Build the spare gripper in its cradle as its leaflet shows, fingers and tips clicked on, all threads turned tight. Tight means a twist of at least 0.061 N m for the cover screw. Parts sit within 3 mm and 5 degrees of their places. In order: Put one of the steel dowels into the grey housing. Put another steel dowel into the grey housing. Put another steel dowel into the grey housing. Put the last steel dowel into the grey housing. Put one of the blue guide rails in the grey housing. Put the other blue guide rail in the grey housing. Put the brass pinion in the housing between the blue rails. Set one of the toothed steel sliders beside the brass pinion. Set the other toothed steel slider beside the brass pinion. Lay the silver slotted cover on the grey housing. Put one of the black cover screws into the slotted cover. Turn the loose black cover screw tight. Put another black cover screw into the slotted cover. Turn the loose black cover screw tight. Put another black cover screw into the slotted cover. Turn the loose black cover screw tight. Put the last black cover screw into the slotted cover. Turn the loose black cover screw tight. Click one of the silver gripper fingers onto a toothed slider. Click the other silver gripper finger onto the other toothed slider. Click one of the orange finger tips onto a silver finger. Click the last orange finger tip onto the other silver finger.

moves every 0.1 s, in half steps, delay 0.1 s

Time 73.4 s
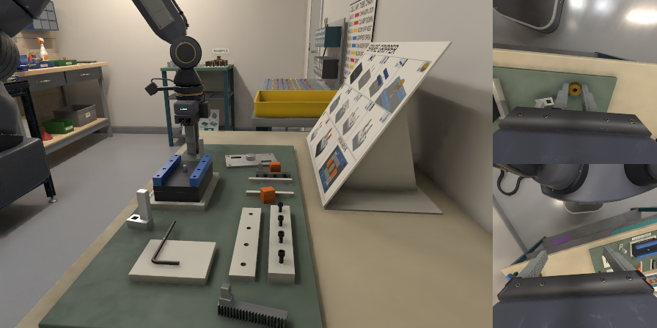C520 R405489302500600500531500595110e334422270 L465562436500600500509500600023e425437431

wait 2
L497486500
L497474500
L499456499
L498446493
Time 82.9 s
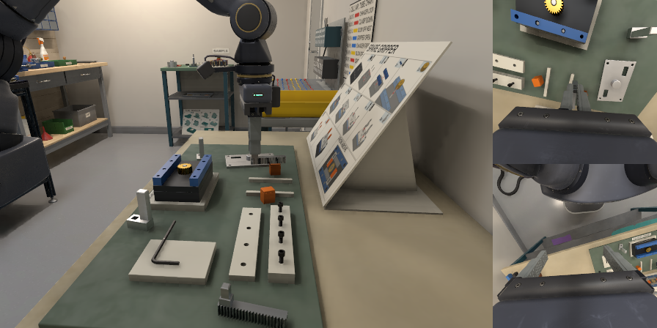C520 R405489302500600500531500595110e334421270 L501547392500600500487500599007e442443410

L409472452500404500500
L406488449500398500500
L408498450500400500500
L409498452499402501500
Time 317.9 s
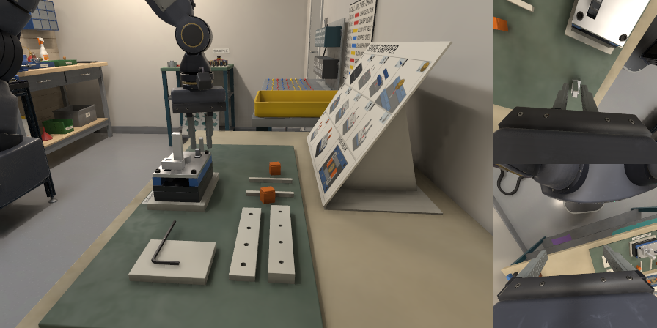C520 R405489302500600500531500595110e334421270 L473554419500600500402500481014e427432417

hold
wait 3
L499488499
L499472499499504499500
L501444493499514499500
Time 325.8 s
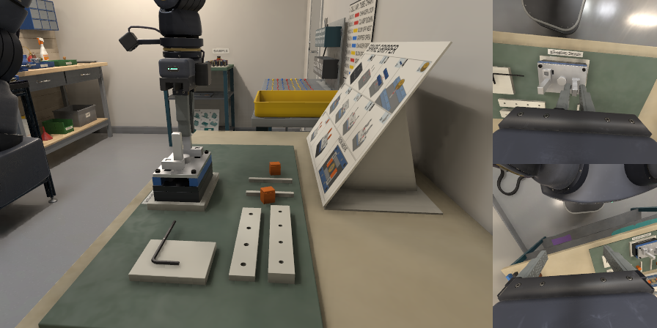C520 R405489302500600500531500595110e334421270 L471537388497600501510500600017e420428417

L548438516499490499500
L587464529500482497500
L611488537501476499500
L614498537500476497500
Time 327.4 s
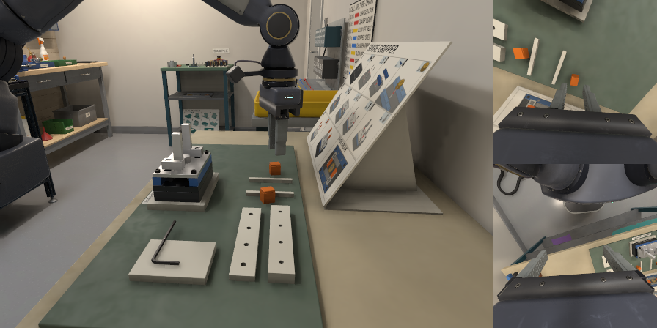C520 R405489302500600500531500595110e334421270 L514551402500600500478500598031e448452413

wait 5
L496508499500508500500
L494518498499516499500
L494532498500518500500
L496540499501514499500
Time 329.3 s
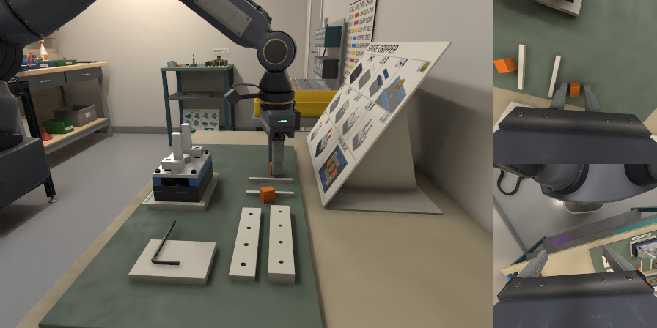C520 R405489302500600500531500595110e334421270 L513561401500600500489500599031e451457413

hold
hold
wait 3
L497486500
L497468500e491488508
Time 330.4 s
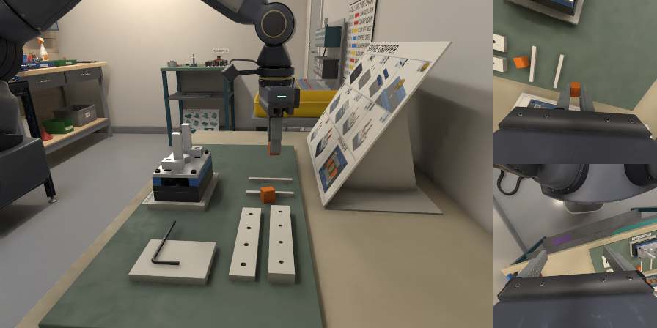C520 R405489302500600500531500595110e334421270 L512548401500600500489500599016e447451415

L439400478500508500500
L417424469500512500500
L400456465499516501500
L390482461500516503500
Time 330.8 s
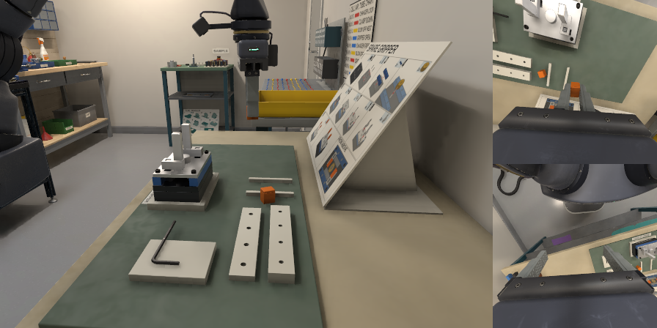C520 R405489302500600500531500595110e334421270 L499530396501600500497500600016e433437415

L390496461501516501500
L402498466500514500500
L431500476499510501500
L455500484499506501500
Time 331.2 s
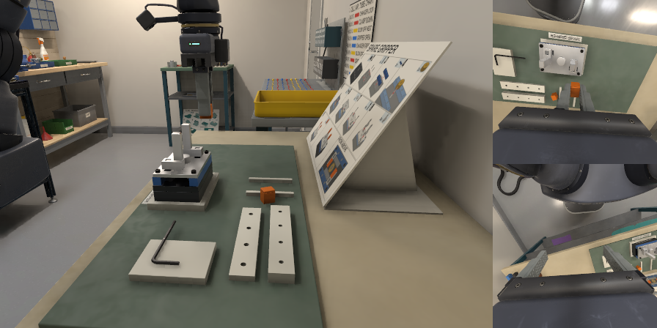C520 R405489302500600500531500595110e334421270 L478529389501600500507500600016e420428417

L480500493
L493498499500502500500
hold
hold
hold
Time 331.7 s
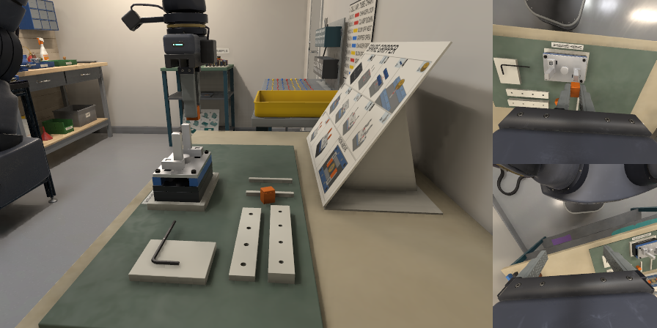C520 R405489302500600500531500595110e335421270 L475529388500600500509500600016e417426417

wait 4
L490500502
L482500503
L479500503
L482500503
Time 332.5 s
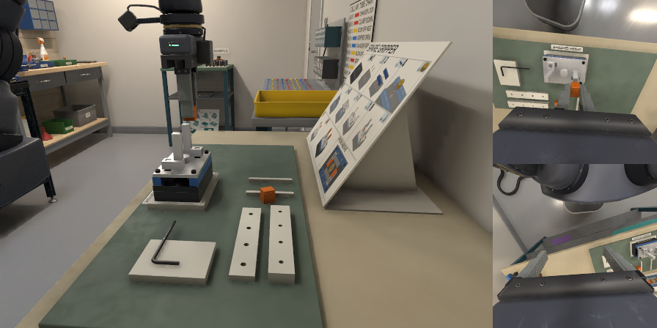C520 R405489302500600500531500595110e334421270 L473529388500600500509500600016e416426417

L487504502
L494506500
L497508500
L497510500
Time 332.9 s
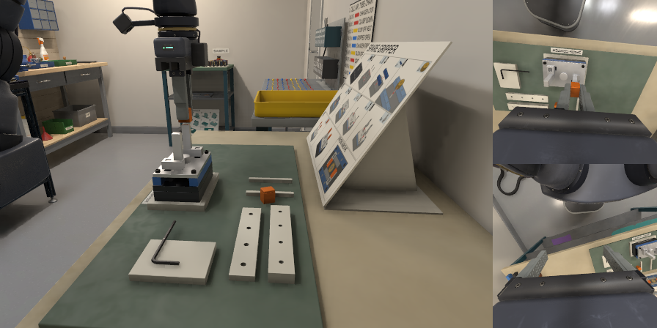C520 R405489302500600500531500595110e334421270 L471530388500600500509500600016e415425418

L497510500
L497508500
hold
hold
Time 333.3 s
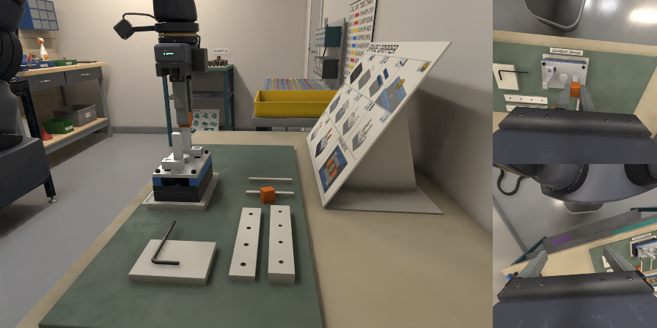C520 R405489302500600500531500595110e334421270 L471532388500600500509500600016e416426417

hold
L500504500
L500508500
L499514499
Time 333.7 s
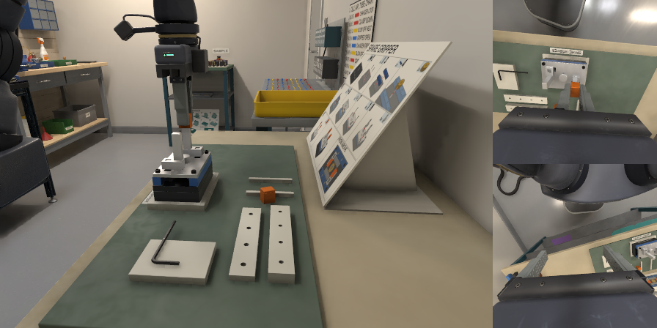C520 R405489302500600500531500595110e334421270 L471533388500600500509500600016e416426417

L499518499
L499522499
L499520501
L497524500
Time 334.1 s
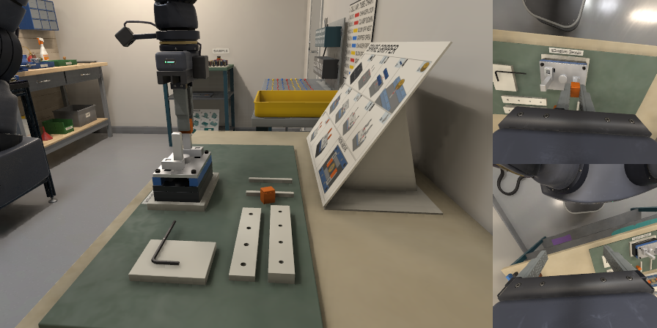C520 R405489302500600500531500595110e334421270 L471536388500600500509500600016e418427417

L500524500
hold
hold
L500520500
hold
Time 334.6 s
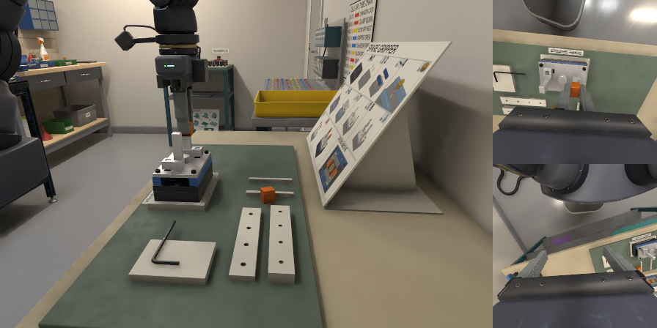C520 R405489302500600500531500595110e334421270 L471536388501600500509500600016e419427417

hold
L500512500
L500504500
L497498500500500506500
L496492499501500508500
hold
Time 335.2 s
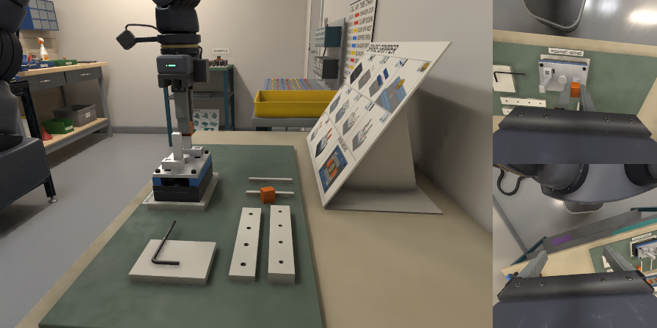C520 R405489302500600500531500595110e334422270 L471536388498600500509500600016e419427417

hold
L494494500
hold
hold
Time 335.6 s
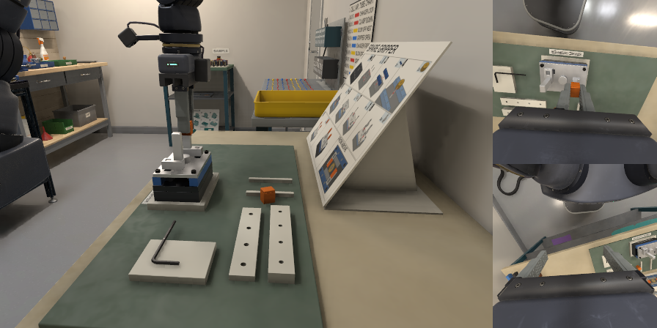C520 R405489302500600500531500595110e334421270 L471536388497600500509500600016e419428416

L497496500
L497498500
L496500502
L496500502500500500510
L496500502500500500508
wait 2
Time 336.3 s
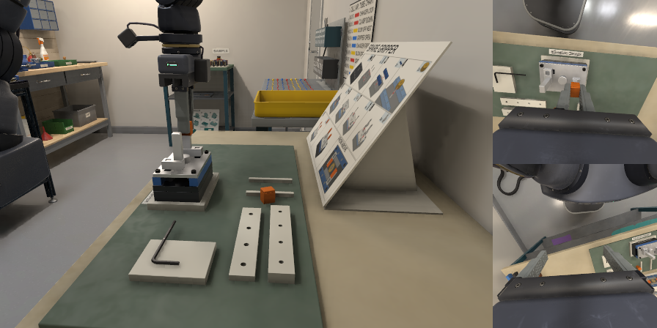C520 R405489302500600500531500595110e334421270 L471536388497600500509500600017e419427417

hold
hold
hold
hold
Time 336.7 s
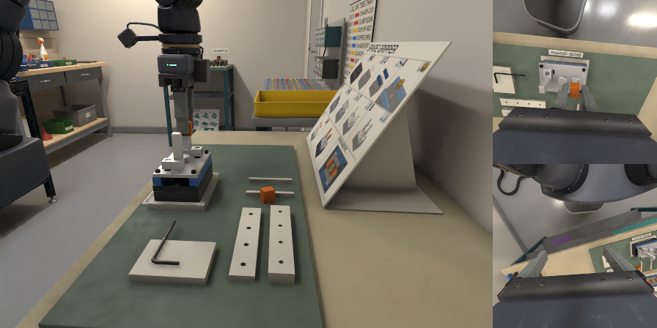C520 R405489302500600500531500595110e334421270 L471536388497600500509500600024e419427417

L499488499
L499472499
L501448499500498500500
L511434494500496500507
L545444479501484499500
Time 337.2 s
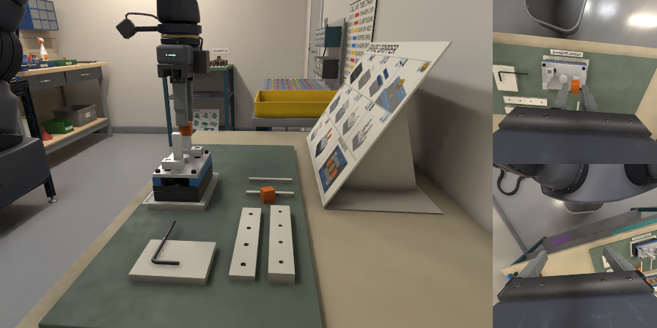C520 R405489302500600500531500595110e334421270 L471529388497600500508500600024e415425417

L580468461501472499500
L602490451500466497500e577536467
L603502450500466497500
L598520453500466497500
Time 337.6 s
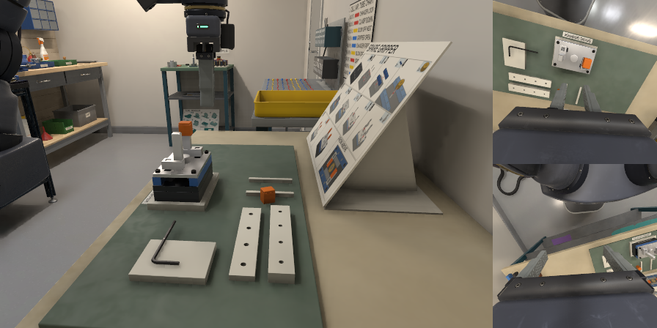C520 R405489302500600500531500595110e334421270 L485523381498600500493500600031e424429413

L589542456500468497500
L567572466500476497500
L545592479501484496500
L526596489500490497500
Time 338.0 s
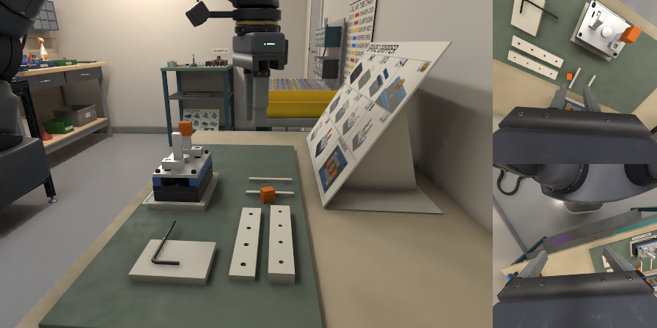C520 R405489302500600500531500595110e334421270 L503531373499600500471500596031e440440403

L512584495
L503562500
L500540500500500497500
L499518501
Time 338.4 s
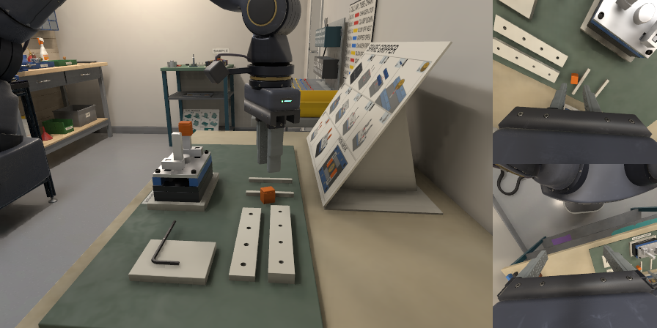C520 R405489302500600500531500595110e334421270 L507550371499600500467500594031e448449400

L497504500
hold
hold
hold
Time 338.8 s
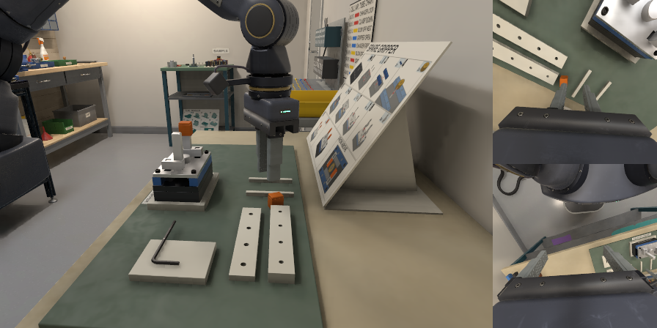C520 R405489302500600500531500595110e334421270 L507551371500600500467500594031e448449399

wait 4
L506500487
L513500474
L515498465500502500500
L514498467
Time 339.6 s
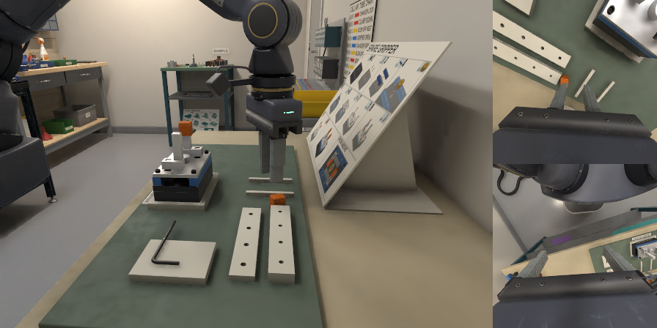C520 R405489302500600500531500595110e334421270 L509551368500600500467500594031e449451398

L509498478
hold
hold
hold
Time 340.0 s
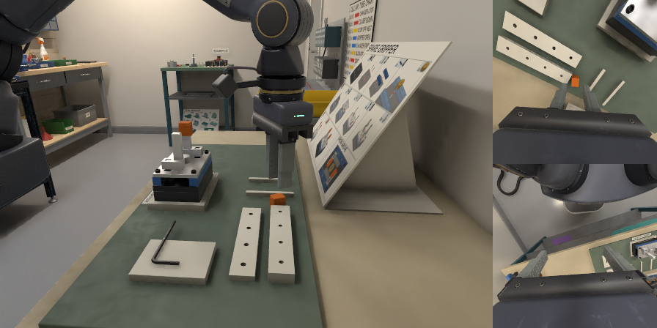C520 R405489302500600500531500595110e334421270 L511551364500600500468500595031e451453395

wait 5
L497506500
L497516500500498500500
L499528501
L499534501
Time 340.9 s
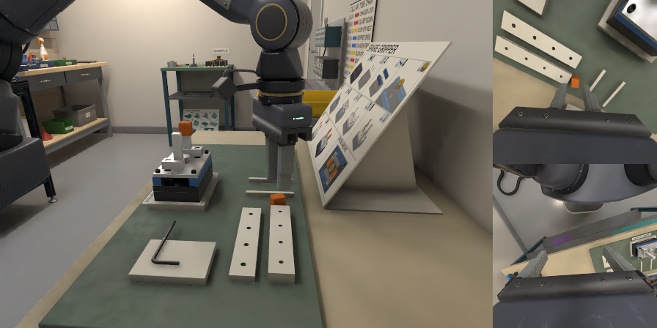C520 R405489302500600500531500595110e334421270 L511553364500600500467500594031e451453395

L499530501
L497522500
hold
L499502501
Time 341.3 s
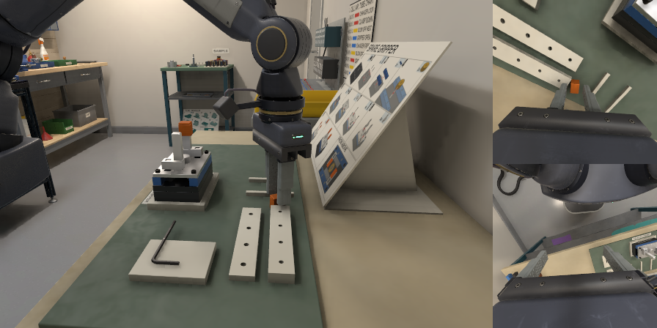C520 R405489302500600500531500595110e334421270 L511559364500600500467500594031e453456394

L499498501
L499498501500500500469
hold
hold
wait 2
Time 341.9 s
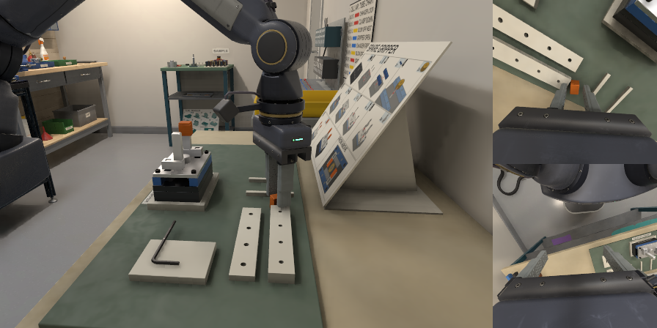C520 R405489302500600500531500595110e334421270 L511559364500600500467500594031e453457394

hold
hold
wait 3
L497486500
L497470500
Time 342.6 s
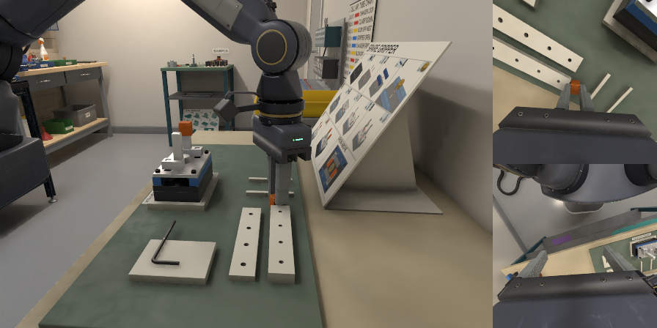C520 R405489302500600500531500595110e334421270 L511559364500600500467500594016e453457394

L497448500
L494430500
L487406502500504500500e470456519
L473392506500508500500
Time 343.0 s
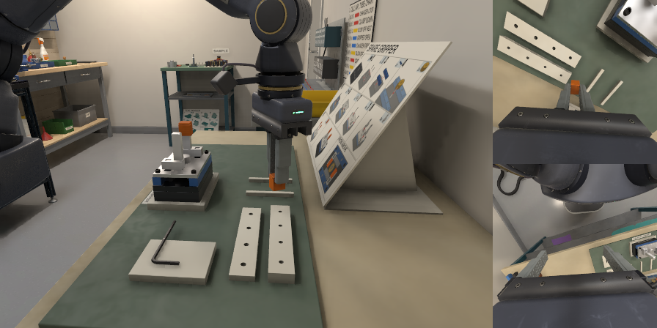C520 R405489302500600500531500595110e334421270 L510548364500600500467500594016e450452395

L448396513500516500500
L423414517501524501500
L399446523501532501500
L385472527500538503500
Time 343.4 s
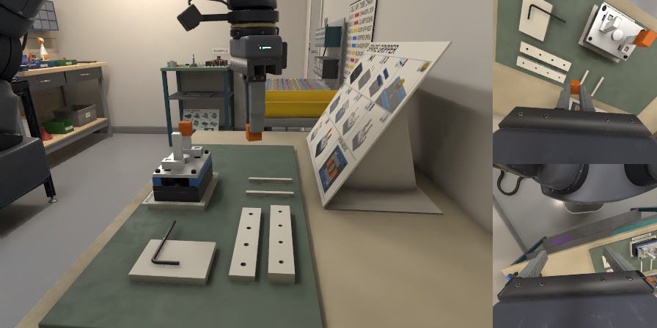C520 R405489302500600500531500595110e334421270 L496528367501600500483500599016e435435403

L387492528499538501500
L402498526499534501500
L427500518501524501500
L453500511501516501500
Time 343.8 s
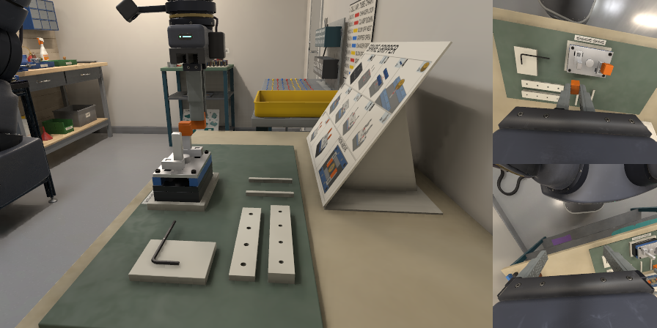C520 R405489302500600500531500595110e334421270 L478527372500600500505500600016e424428410

L478500504
hold
hold
hold
hold
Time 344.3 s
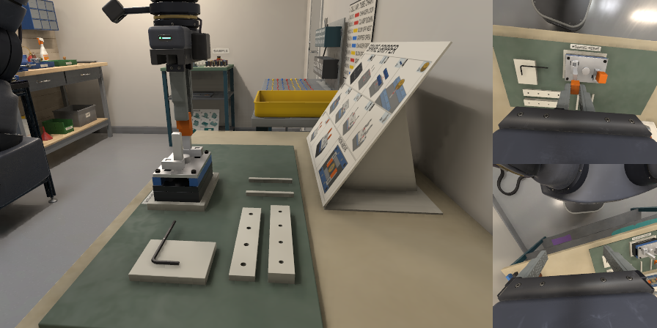C520 R405489302500600500531500595110e334421270 L474527373500600500509500600016e420427412

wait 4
L492500501
L484500500
L480500501
L483500501
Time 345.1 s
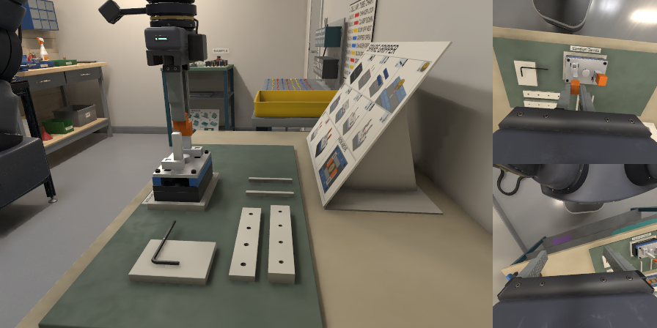C520 R405489302500600500531500595110e334421270 L472527373500600500509500600016e419426412

L489504501
L494506500
L497508500
L499508501
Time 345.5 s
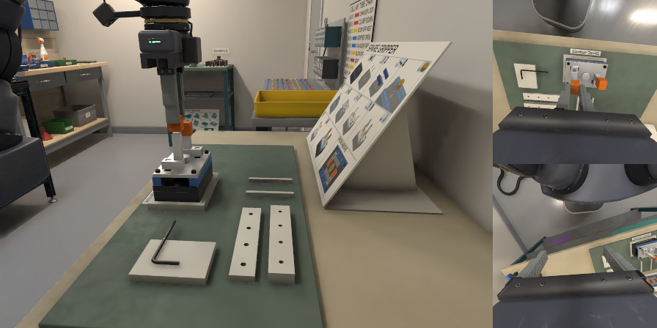C520 R405489302500600500531500595110e334421270 L470529373500600500509500600016e419426412

L499508501
L497508500
L497506500
hold
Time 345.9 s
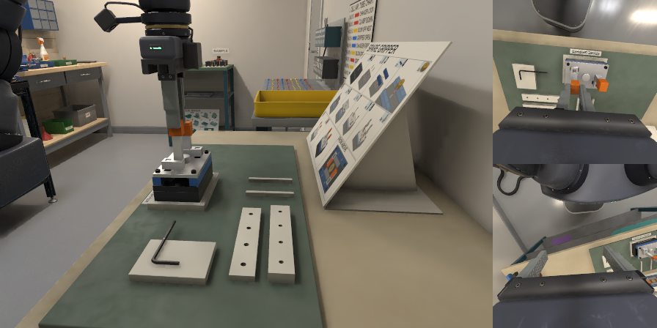C520 R405489302500600500531500595110e334421270 L470530373500600500509500600016e420426412

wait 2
L497504500
L497508500
L497514500
L497520500
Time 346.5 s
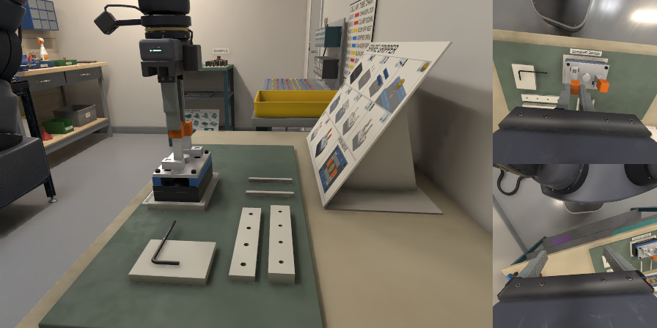C520 R405489302500600500531500595110e334421270 L470531373500600500509500600016e420427412

L497522500
L496520502
L494526500
L494528500
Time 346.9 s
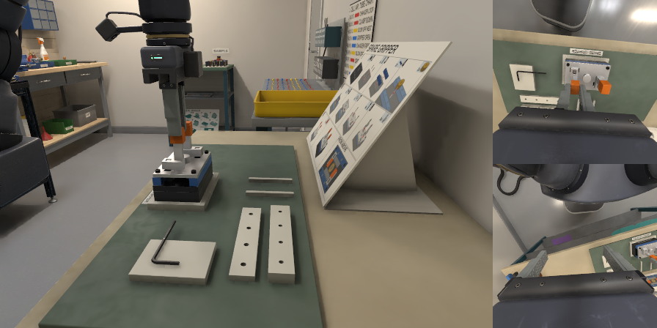C520 R405489302500600500531500595110e335421270 L470534373500600500510500600016e422427411

L494520500
hold
L493520502
hold
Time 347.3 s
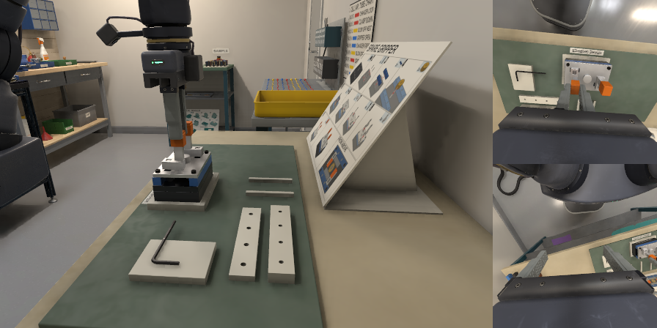C520 R405489302500600500531500595110e335421270 L471534373501600500509500600016e422427411

hold
L492512501
L492504501
L494498500499500499500
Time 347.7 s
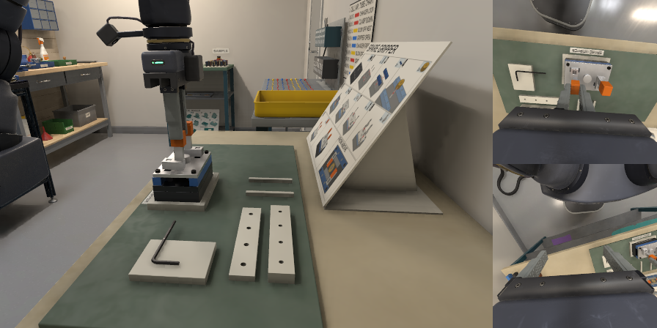C520 R405489302500600500531500595110e335421270 L471534373501600500509500600016e422427411

L496492502500500494500
hold
L497494500500500497500
hold
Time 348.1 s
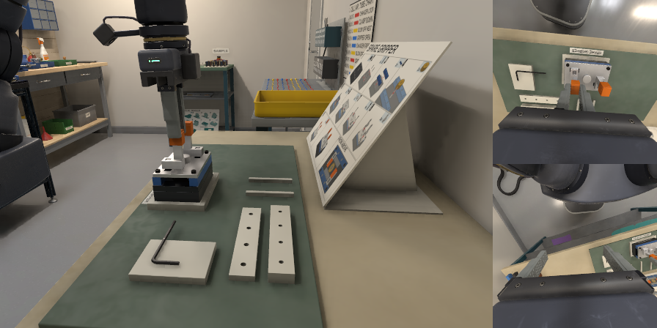C520 R405489302500600500531500595110e334421270 L470534373503600500509500600016e420427411

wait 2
L500498500
L500500500
L500500500500500500510
L497500500500500500508
hold
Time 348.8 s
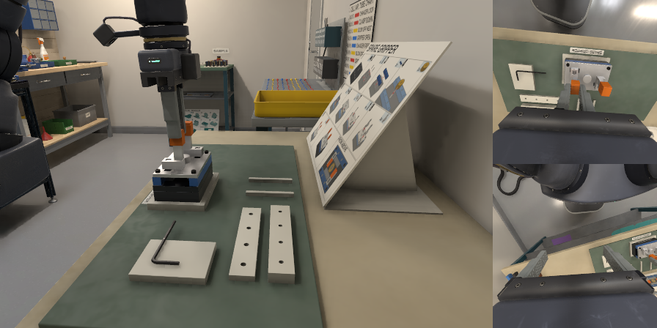C520 R405489302500600500531500595110e334421270 L470534373503600500509500600016e421427411

hold
hold
hold
L500488500
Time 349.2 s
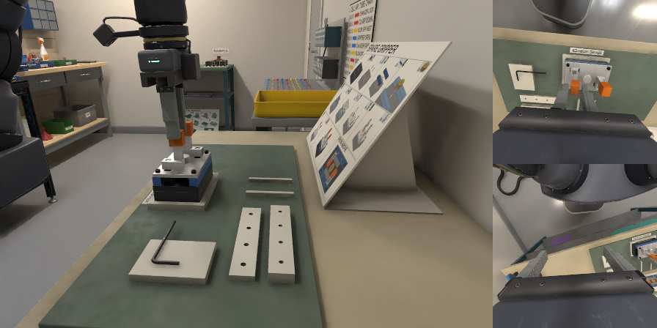C520 R405489302500600500531500595110e334421270 L470534373503600500509500600024e421427411

L499472501500500500540
L497448500500500500540
L495430503500500500540
L491420513500500503540
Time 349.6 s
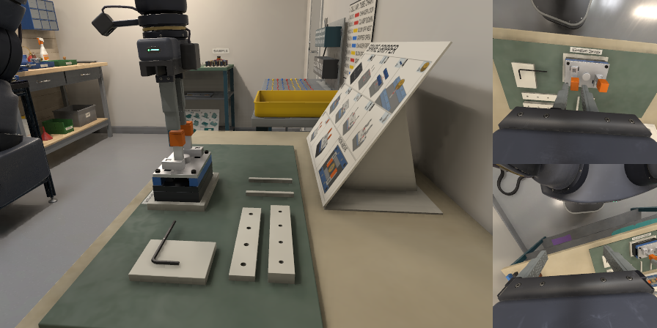C520 R405489302500600500531500595110e334421270 L470529373503600500509500600024e418425413

L487422523502500504540
L486438525500500506540
L488462516500500503540
L494482510500500503536
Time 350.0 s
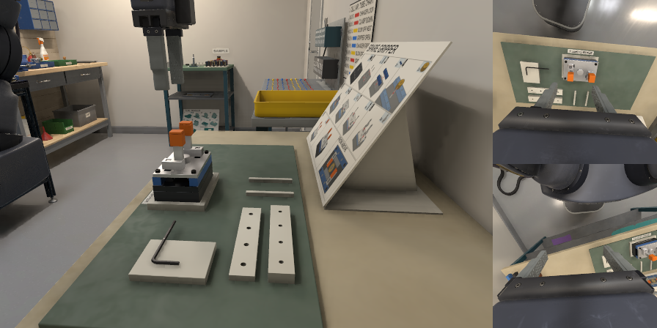C520 R405489302500600500531500595110e334421270 L468514376501600500510500600074e409422416

hold
hold
hold
hold
